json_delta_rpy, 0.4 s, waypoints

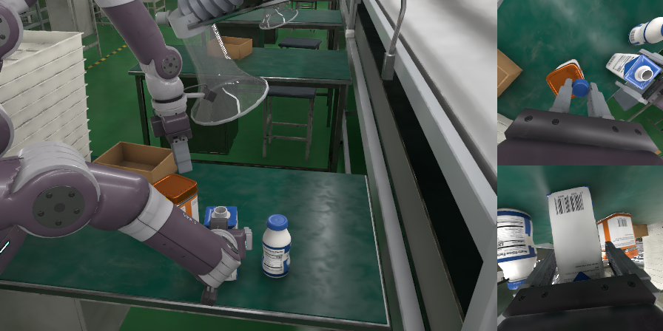R 425 329 96, -15 87 -47, -99 -17 0, 90. L 320 435 199, 10 4 -99, 48 -88 1, 31. Camera 591 -374 653, -14 87 -48, 99 15 0

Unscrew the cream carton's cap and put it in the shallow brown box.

{"right": {"position": {"x": 12.1, "y": -77.3, "z": 16.3}}, "left": {"position": {"x": -103.8, "y": 102.3, "z": -30.0}, "rotation": {"roll": 1.2, "pitch": -2.1, "yaw": 22.7}, "grip": 0.29}}
